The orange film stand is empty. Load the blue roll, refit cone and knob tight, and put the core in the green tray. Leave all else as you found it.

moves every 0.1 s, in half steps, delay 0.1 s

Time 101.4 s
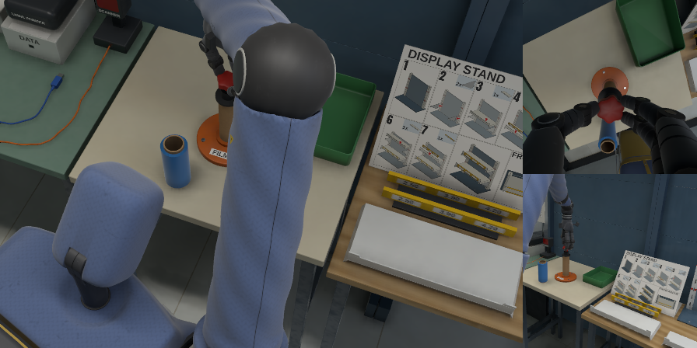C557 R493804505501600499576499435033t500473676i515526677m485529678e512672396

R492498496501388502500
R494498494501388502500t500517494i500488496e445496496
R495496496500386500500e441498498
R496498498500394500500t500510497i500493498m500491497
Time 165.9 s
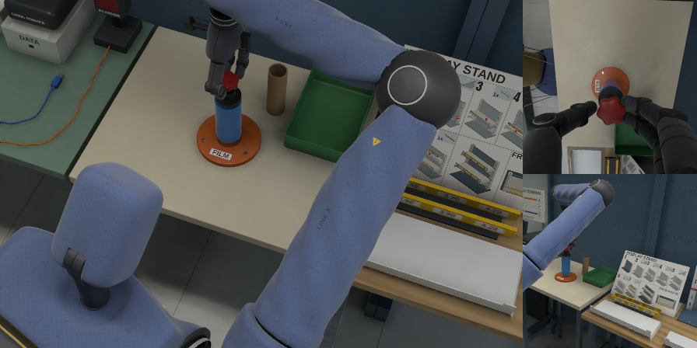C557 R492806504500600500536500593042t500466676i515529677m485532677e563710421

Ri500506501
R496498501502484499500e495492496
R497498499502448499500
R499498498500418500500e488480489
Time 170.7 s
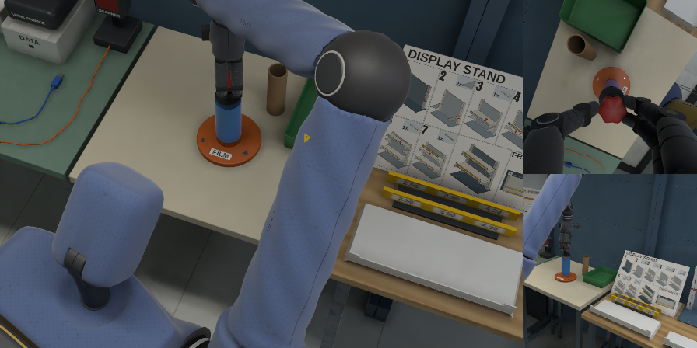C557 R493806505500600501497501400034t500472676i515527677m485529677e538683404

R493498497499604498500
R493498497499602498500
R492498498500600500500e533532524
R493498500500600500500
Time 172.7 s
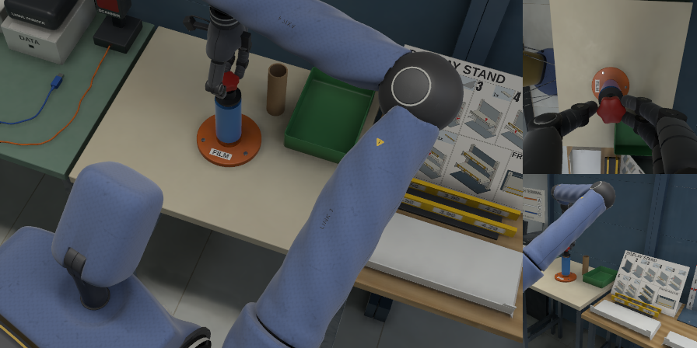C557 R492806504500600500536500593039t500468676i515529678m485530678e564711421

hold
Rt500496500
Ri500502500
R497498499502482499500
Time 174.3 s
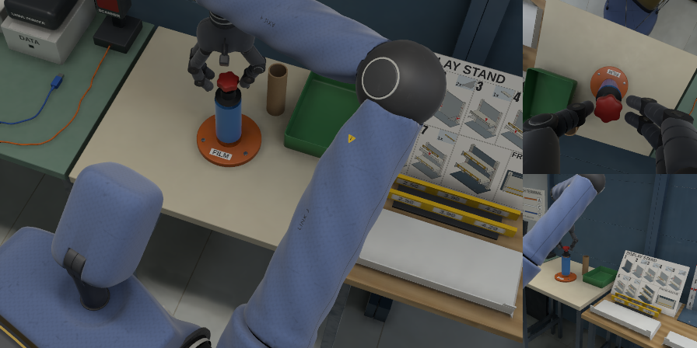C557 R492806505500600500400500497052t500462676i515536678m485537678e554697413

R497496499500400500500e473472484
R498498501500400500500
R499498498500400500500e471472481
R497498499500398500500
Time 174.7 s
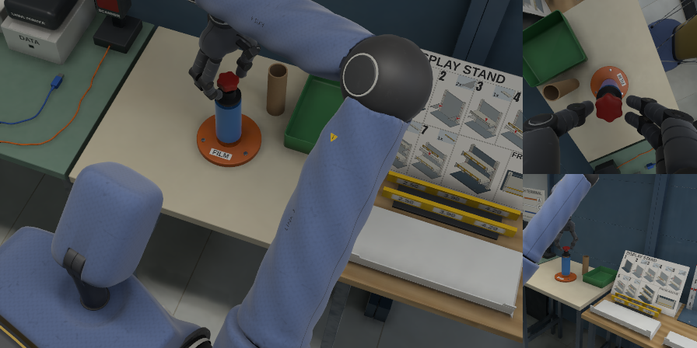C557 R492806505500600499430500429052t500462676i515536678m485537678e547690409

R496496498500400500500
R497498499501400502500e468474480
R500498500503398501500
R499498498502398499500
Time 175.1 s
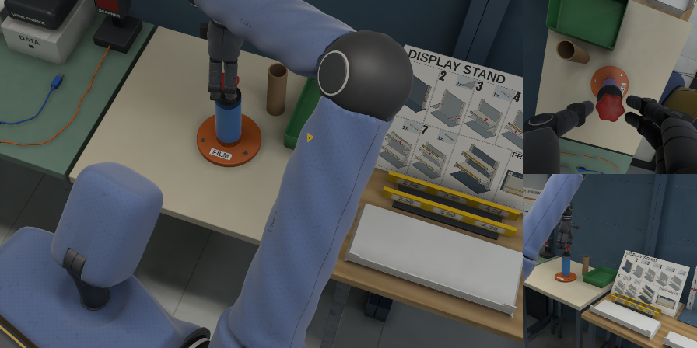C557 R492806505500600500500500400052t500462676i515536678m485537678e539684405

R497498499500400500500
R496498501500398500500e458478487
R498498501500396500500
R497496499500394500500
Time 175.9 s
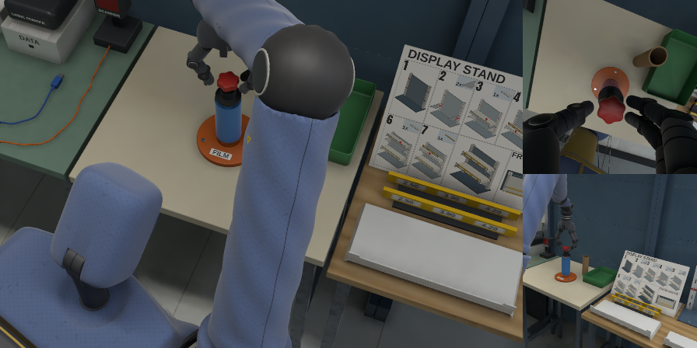C557 R492806505500600500600500503052t500462676i515536678m485537678e519674397

R497498499500394500500
R497498499500410500500t500507500i500493500m500493500
R497498499500444500500t500511500i500489500m500489500e498502504
R498498501501474502500t500511500i500489500m500489500
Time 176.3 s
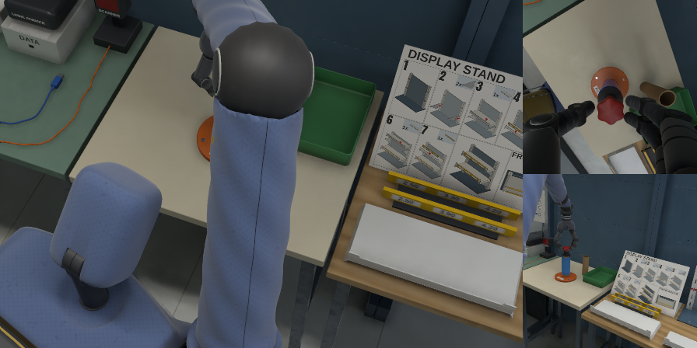C557 R492806505501600500573499568045t500465676i515533678m485533678e507671395

R500498500501492502500t500503499i500499499m500498499
Rt500509497i500496498m500494498
Rt500517493i500490496m500489496
Rt500518493i500488496m500486496
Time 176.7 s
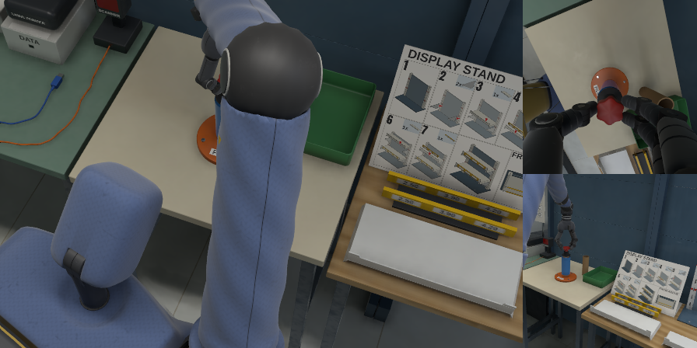C557 R492806505500600500568500573036t500471676i515528677m485530678e509671395

R498496501500522500500t500520493i500486496m500483495
R500496500500564500500t500519494
R499496498500596500500t500517494i500489497m500485496
R499496498500606500500t500519494i500488497m500484496
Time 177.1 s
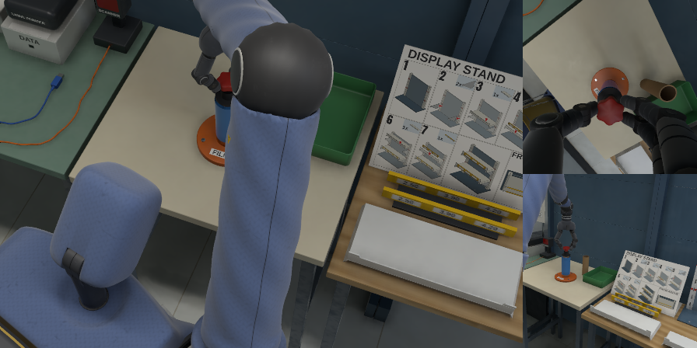C557 R492806505500600500588500547033t500472675i515526676m485529677e513672396

R498498497500606500500
R497496495500604500500
R497498495500604500500
R495498496500604500500
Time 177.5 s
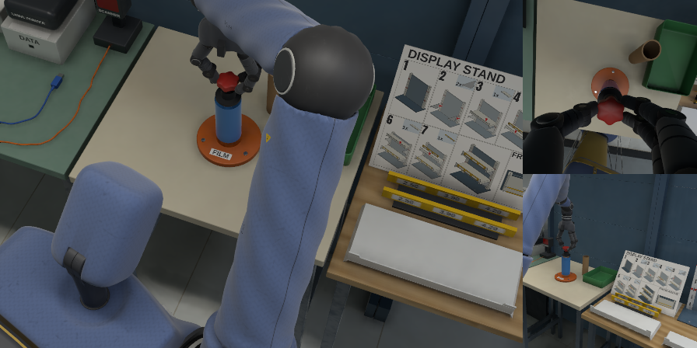C557 R493806505500600501595500469033t500472676i515527677m485529678e525676399

R494498494498604501500e543526522
R492498496498604501500
R492498496500604500500
R491498497500604500500
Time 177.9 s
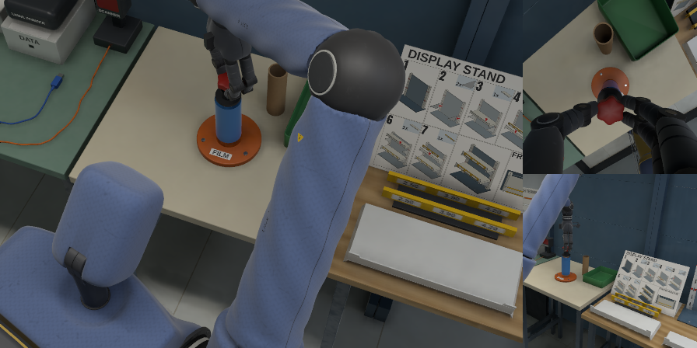C557 R493806505500600500534500406033t500472676i515526677m485529678e538683404

R489498498500604500500e537532523
R489498498500600500500e532530522
R487498499500598500500e531530525
R488498501498600501500e531532525
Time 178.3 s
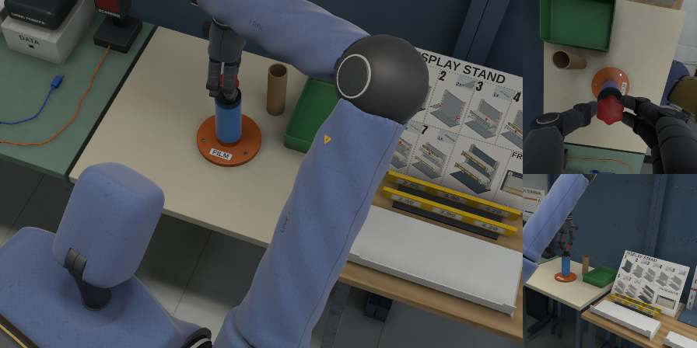C557 R493806504500600500466501406033t500472676i515526677m485529678e545687407

R488498501500600500500e528534524
R488498503500598500500e528534524
R488498503500598500500e527534526
R489498505500598500500e525532524
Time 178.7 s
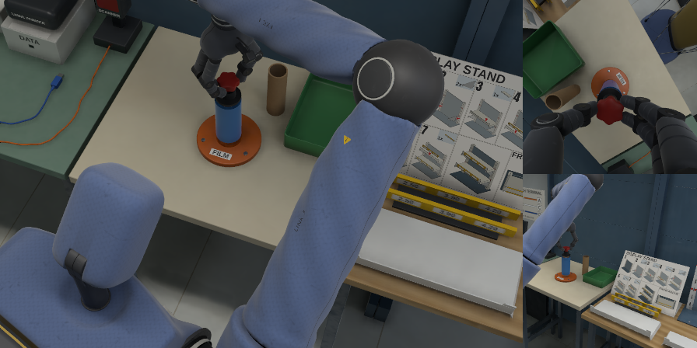C557 R493806504500600500410500456033t500471676i515526677m485528678e551694411

R490498507501598502500e523532523
R492498506500600500500e522532522
R493498507500598500500e519532521
R493498507500594500500e518532519
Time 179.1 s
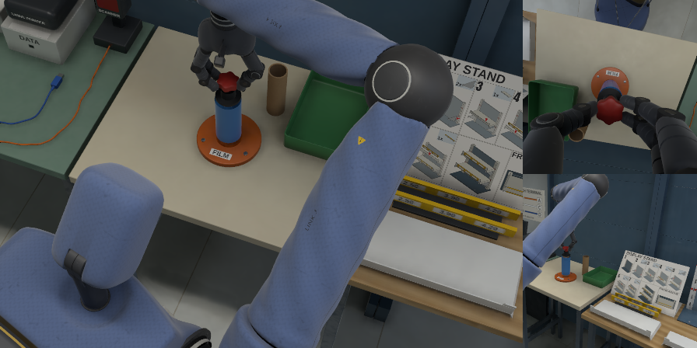C557 R492806504500600500408501539033t500471676i515525677m485528678e558702416

R494498506500594500500e518530517
R497498507502596499500e518528517
R497498507502594499500
R499498506501594502500e517528515
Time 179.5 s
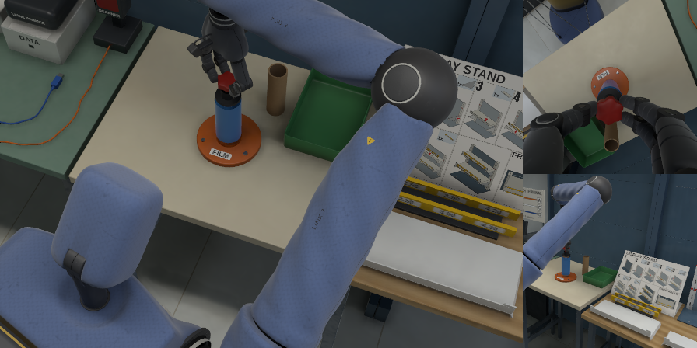C557 R492806504501600500449501586033t500471676i515525677m485528678e560706419

R499498506501594502500t500514495i500493498m500490497
R499498503502590499500t500503499i500498499m500498499e506514508
R499498503502586499500t500499500i500501500m500501500e493492497
R498498501500562500500t500498500i500503500m500503500
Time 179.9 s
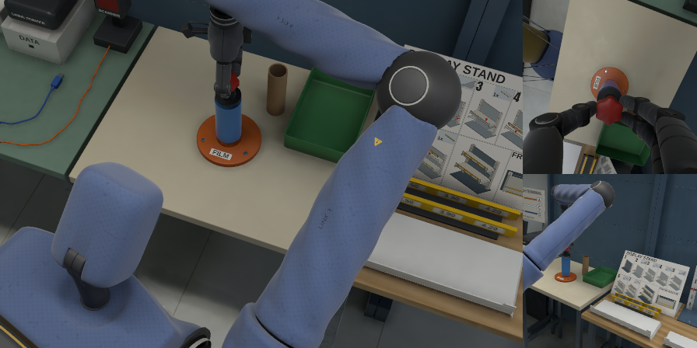C557 R492806505500600500517500599035t500469676i515525677m485528678e563711422

R500498500500526500500t500497500i500504500m500504500
Rt500495500i500506500m500505500
Rt500493500i500509501m500506500
R494498499t500495500i500507501
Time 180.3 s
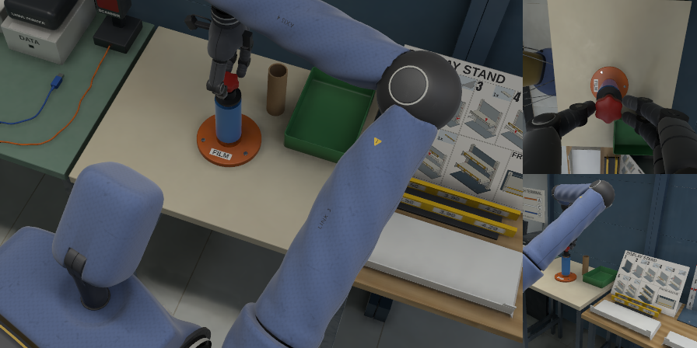C557 R493806505500600500536500593045t500465677i515531677m485533678e563710421

Rt500498500
hold
R494498499i500501500e496496501
hold
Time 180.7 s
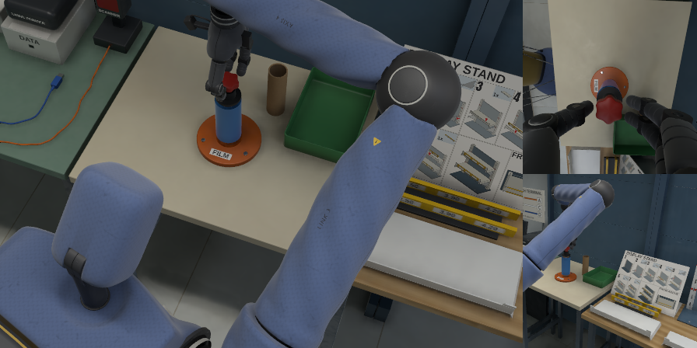C557 R492806505500600500536500593053t500461677i515536678m485536678e563710421

R496498501
hold
hold
R497498499500460500500
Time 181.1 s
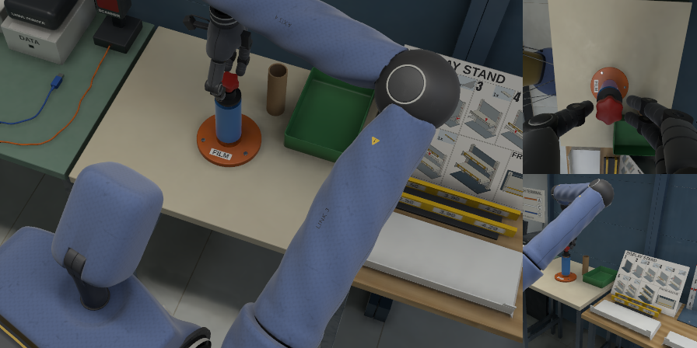C557 R492806505500600500536500593053t500461677i515537678m485537678e562709421

R498498497500420500500e491482489
R498498497500408500500
R497496499500406500500e486476486
R500498500500404500500
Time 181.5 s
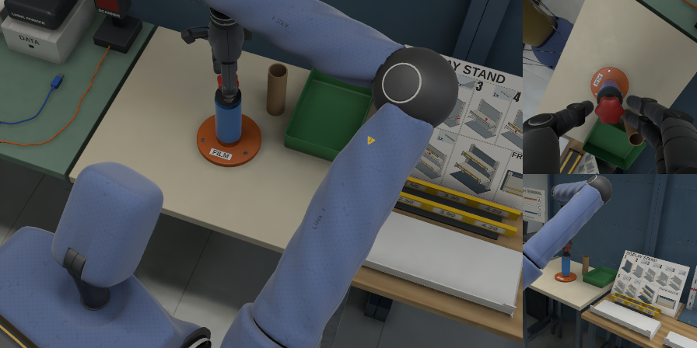C557 R492806504500600500480500598053t500461677i515537678m485537678e561706419

R499498498500402500500e483476485
R499500498500402500500
R498496501502402499500e478472486
R497498502502402499500
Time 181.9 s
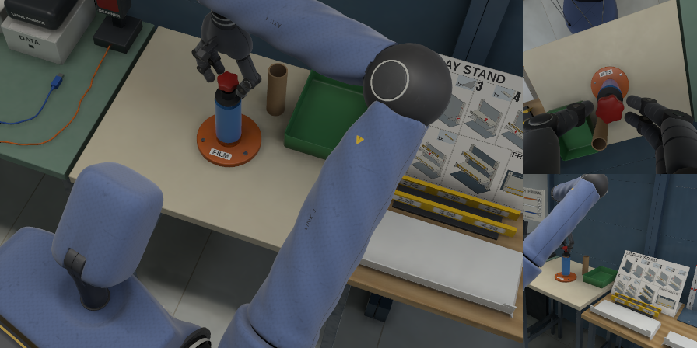C557 R493806504500600500418500557053t500461677i515537678m485537678e557700415

R497498499500402500500e476474485
R497498499500402500500
R496496501500402500500e471472485
R497498502500402500500
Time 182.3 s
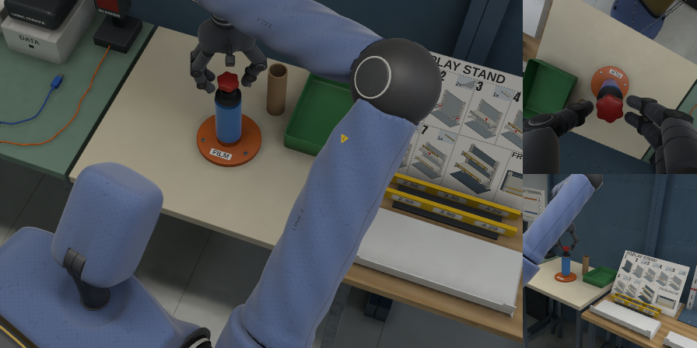C557 R493806505500600500401500486053t500461677i515537678m485537678e551694411

R497498502500402500500e468474485
R497498502500400500500
R494498502500396500500
R493498500502396499500e463472484
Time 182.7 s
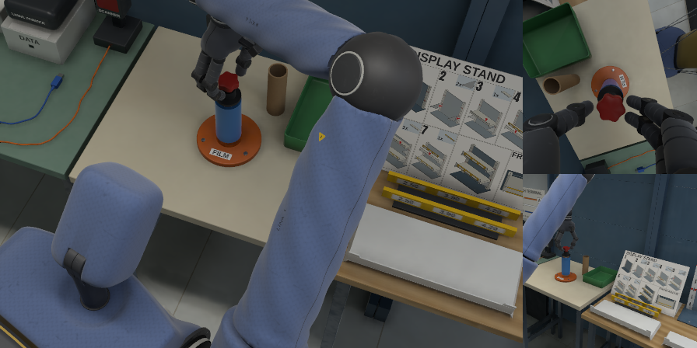C557 R492806505500600499439500421053t500461677i515537678m485537678e543687408

R496498501503398501500
R494496499500398500500e460476483
R496498498500398500500
R494498499500396500500e456476484
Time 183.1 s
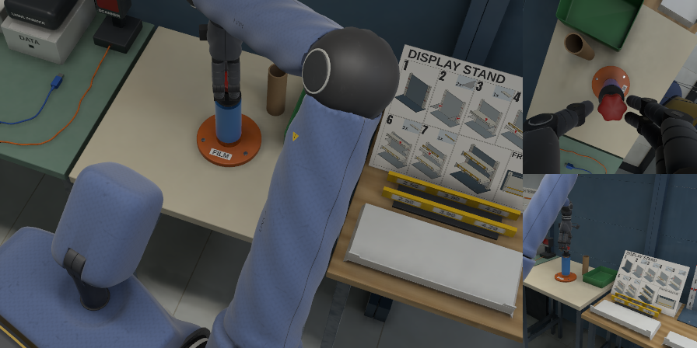C557 R492806505501600500514500401053t500461677i515537678m485537678e534681404

R494498499500394500500
R494498499500392500500
R496498498501392502500e451482484
R498498497501392502500
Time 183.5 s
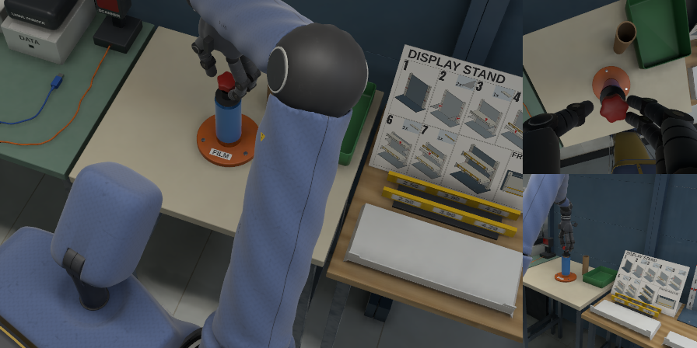C557 R491806505501600500582499443053t500461677i515537678m485537678e523676400

R497496495500392500500
R498498497500394500500
R499500498500394500500
R499498498500398500500t500504500i500496500
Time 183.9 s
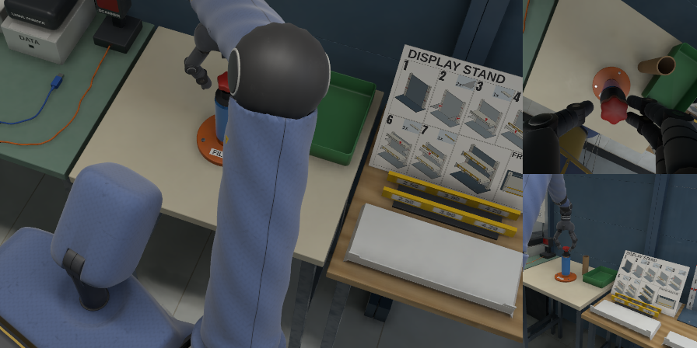C557 R491806504500600500598500522053t500461677i515537678m485537678e512672396

R498498497500428500500t500512500i500488500e477496498
R499496498500462500500t500512500i500488500e509502503
R500498500500484500500t500502500i500499500m500496500
Rt500505498i500496498m500489499
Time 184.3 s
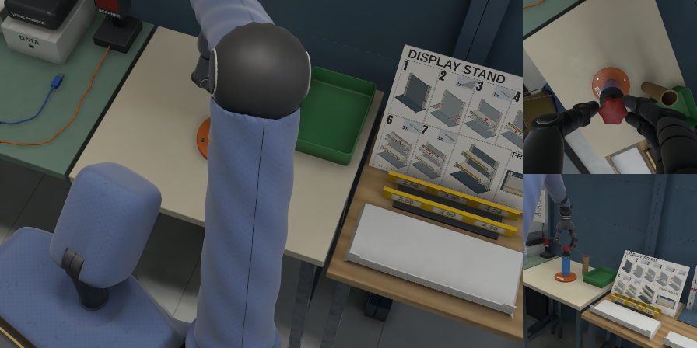C557 R491806504501600500577500564039t500471677i515529678m485537678e506671395

Rt500513495i500491497m500484497
Ri500490497
Rt500513496i500489497m500488497
Rm500487497
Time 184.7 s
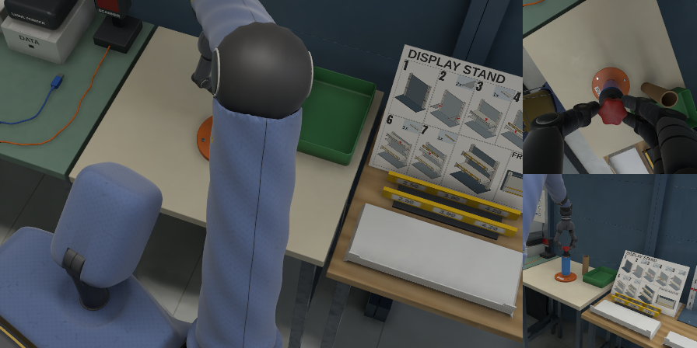C557 R491806504501600500577500564034t500472676i515527677m485530678e506671395

R499496498
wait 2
R499496498500546500500m500488497
R497496499501590502500t500515495i500489497m500486497
R500496500501604502500t500517494i500487496m500484496
R499496498500606500500t500519493i500485496m500482495
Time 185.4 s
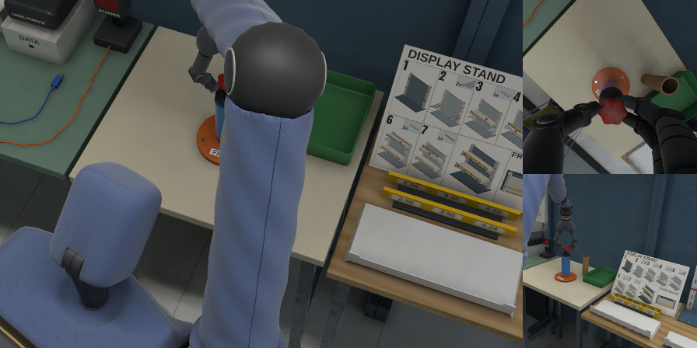C557 R491806505500600500593500536034t500473676i515527677m485531678e513672396

R496496498499608498500m500483495e548518518
R496496498500606500500
R496496498500606500500
R495496496500608500500e547524520
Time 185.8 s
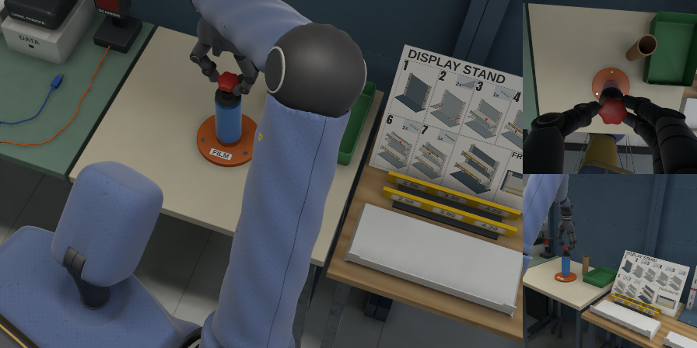C557 R492806505500600500590500457033t500473676i515527678m485530678e524676399

R495496496500608500500
R495496496498606501500
R493496497498606501500e546530522
R492496496500604500500
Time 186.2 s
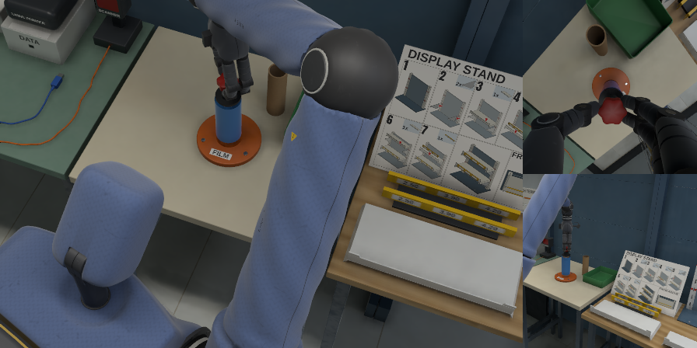C557 R493806506500600500531500405033t500473676i515526678m485530678e535681403

R491496497500602500500
R492496498500600500500e539532522
R492496498500602500500
R490496499500602500500e533530521
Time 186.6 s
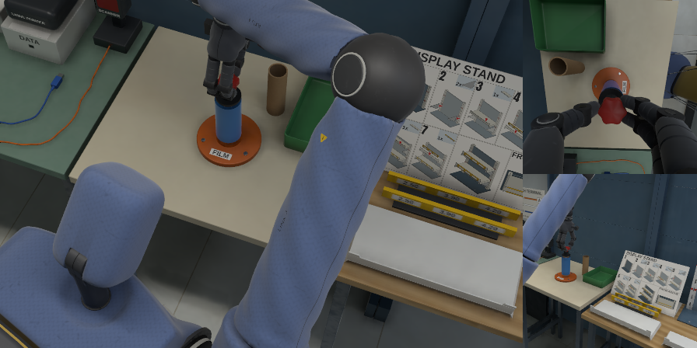C557 R494806505500600500455500411033t500472676i515526677m485529678e544687407

R490496499500600500500e530530521
R491496501500600500500e530532521
R491496501500600500500e530534521
R492496503500600500500e528532520
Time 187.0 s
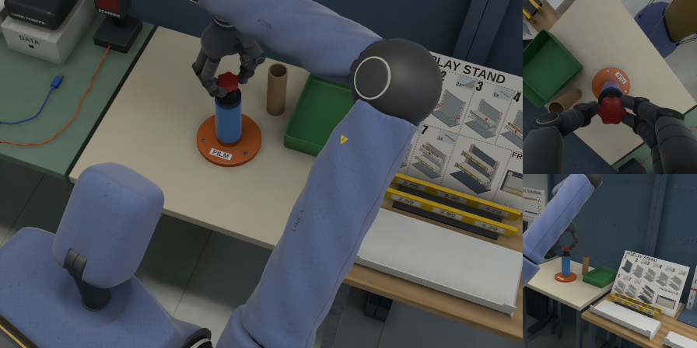C557 R494806504500600500406500467033t500472676i515525677m485529678e551694411

R492496503501598502500e525532519
R492496503500596500500e524530518
R493496504500598500500e520530520
R493496504500598500500e520530520
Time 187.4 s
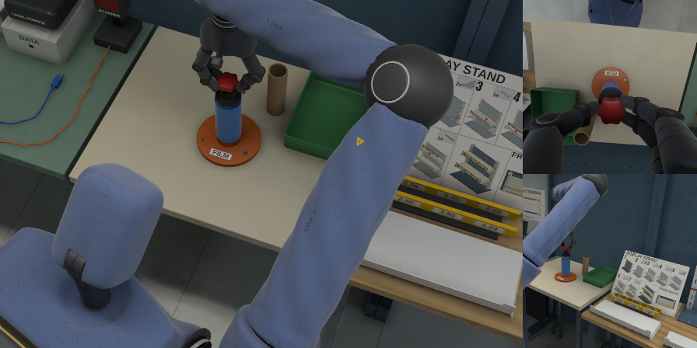C557 R493806503500600500408500540033t500472676i515525677m485529678e557700414

R495496503502598499500i500489496m500486496e521530517
R497496502502598499500
R497496502500598500500e518530517
R497496502500598500500t500511497i500494498m500492498
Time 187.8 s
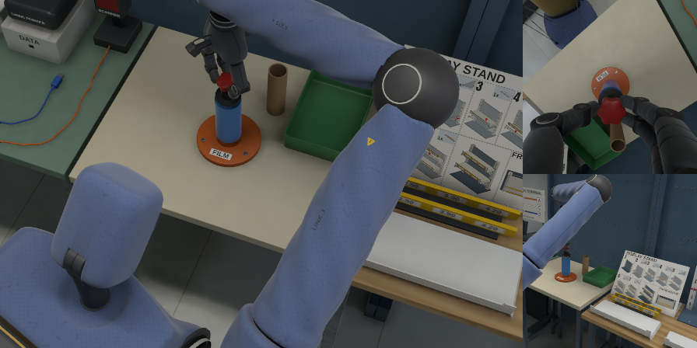C557 R492806503500600500459500591033t500471676i515525677m485529678e561706418

R497496502500598500500t500499500i500499500m500499500e513524516
R498496501500588500500t500498500i500501500m500501500
R498496501502552499500t500498500i500502500m500502500
Rt500497500i500504500m500503500
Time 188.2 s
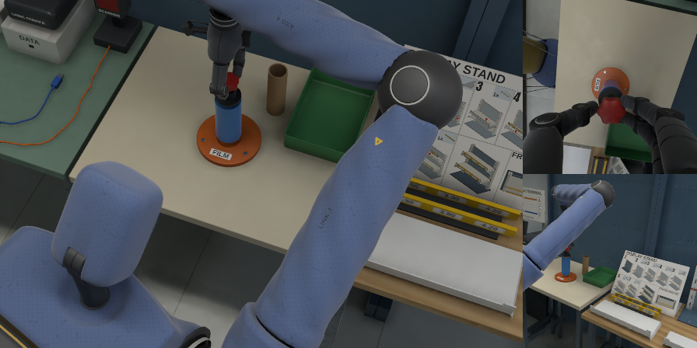C557 R492806504500600500529500596036t500469676i515526678m485530678e564711422

R496498498500502500500t500493500i500510500m500507500
Rt500493500i500511500
Rt500496500i500507500
hold
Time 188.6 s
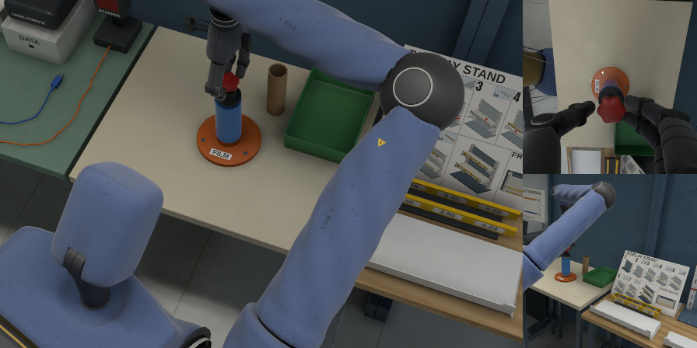C557 R492806504500600500536500593050t500463676i515535678m485535678e565712422

hold
R496500501
hold
hold
R497498499500494500500
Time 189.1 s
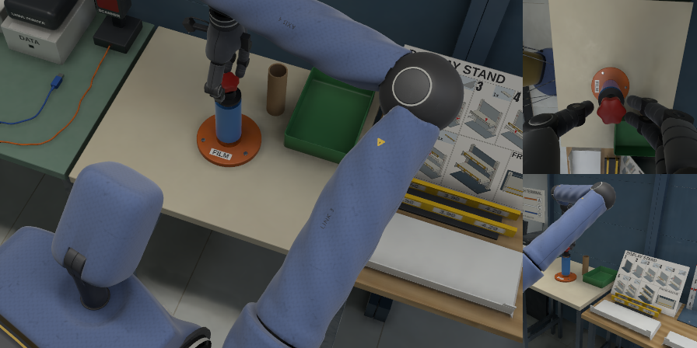C557 R492806504500600500536500593053t500462676i515537678m485537678e564712422

R499498498500460500500
R499498498500424500500e488480489
R500496500499408498500
R498496501502404499500
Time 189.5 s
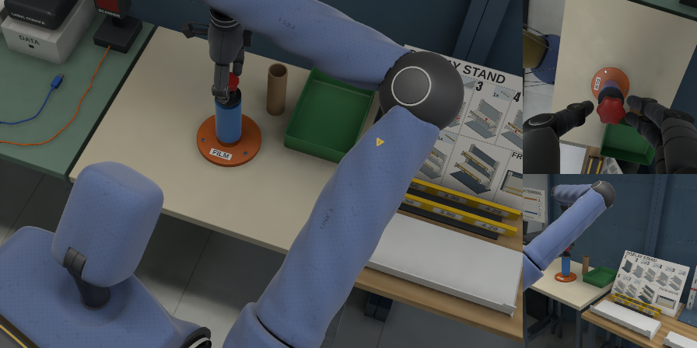C557 R492807504500600500507500600053t500462676i515537678m485537678e563710420

R498498501500404500500e488480486
R500498500500406500500
R498498501500406500500e484476487
R498498501500406500500
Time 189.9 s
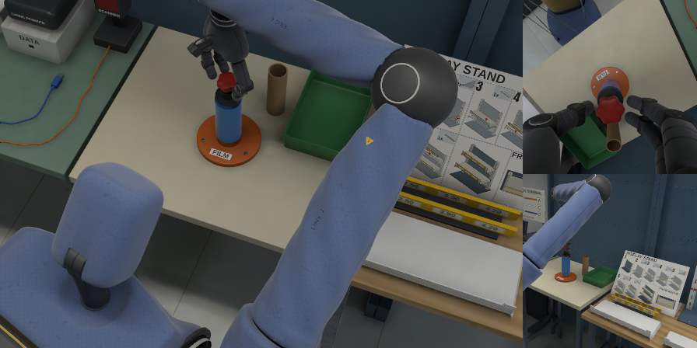C557 R492806504500600500438500578053t500462676i515537678m485537678e560705417

R498498501500406500500e481474486
R498498501502404499500
R498498501502402499500
R497498502500402500500e474474486
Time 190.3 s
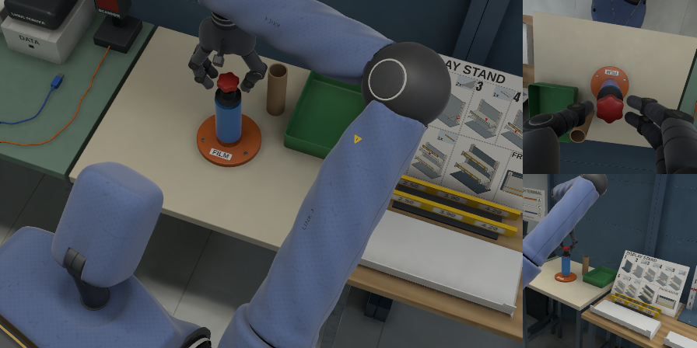C557 R493806504500600500401500517053t500462676i515537678m485537678e555698414

R497498502500402500500
R494496502500400500500
R497496502500400500500e468472485
R497498502500400500500
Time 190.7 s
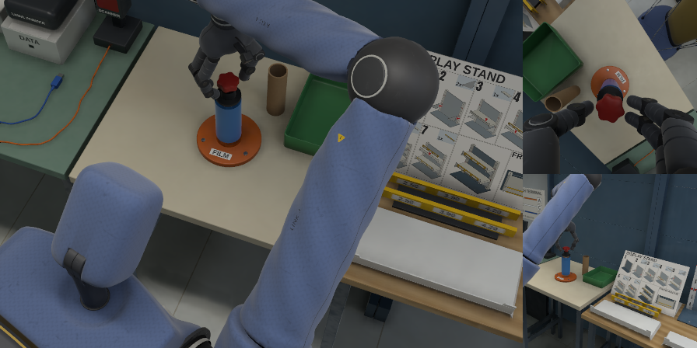C557 R493806505500600500417500444053t500462676i515537678m485537678e549692410

R496498501502400499500
R494498499502400499500e463474484
R494498499500398500500
R494498499500396500500e460474483
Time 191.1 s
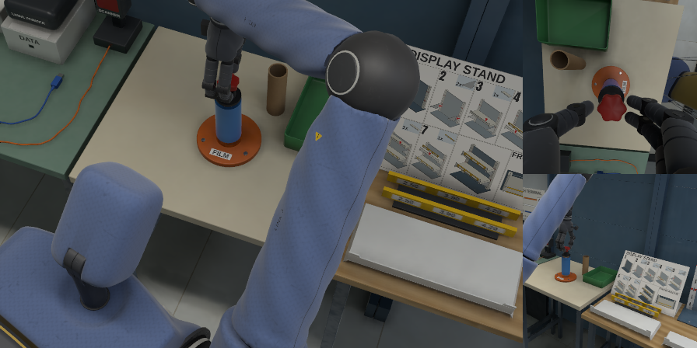C557 R492806505501600500480500402053t500462676i515537678m485537678e541685406

R496498501500396500500
R494498499500396500500
R496498498501398502500e458478484
R496498498501398502500
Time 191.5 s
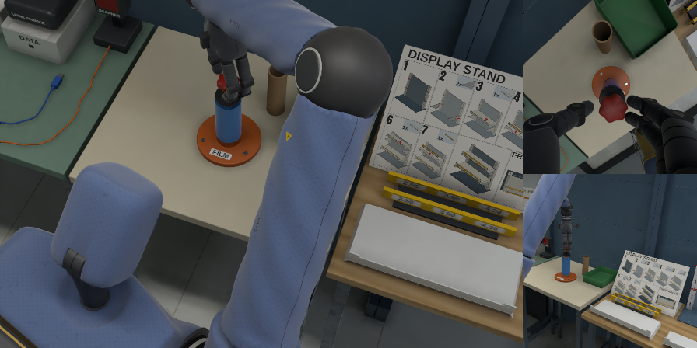C557 R492807505501600500565499424053t500462676i515537678m485537678e528678401

R496496498500396500500
R496496498500394500500
R496498498500394500500m500499500
R498498497500416500500t500509500i500491500m500491500
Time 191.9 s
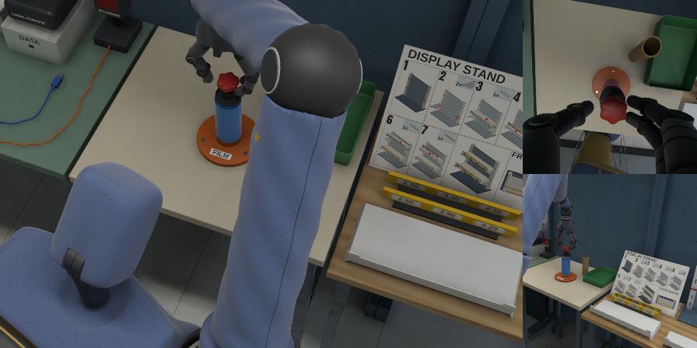C557 R491806505500600500599499484053t500462676i515537678m485537678e520675399

R498498497500450500500t500512500i500488500m500488500e503500501
R499500498501476502500t500511500i500488500m500489500
Rt500499499i500501499m500499499
R494498499500500500500t500505497i500498498m500496498
